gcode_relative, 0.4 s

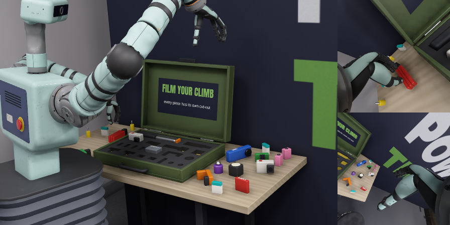R 376 -445 526, 0 0 -100, 100 0 0, 81, tips 13 -10 103, 18 89 104, 3 90 105. L 465 304 97, 1 0 -100, -94 -35 0, 25, tips 13 -21 105, 18 -59 106, 3 -59 105. Base. Camera -648 -1624 780, 57 77 -29, 79 -60 -6

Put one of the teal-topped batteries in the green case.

T1 G91 G1 X-0.1 Y0.3 Z0.1
T2 G91 G1 X-6.1 Y80.2 Z-17.0 A0.2 B0.4 C2.3 S25.8
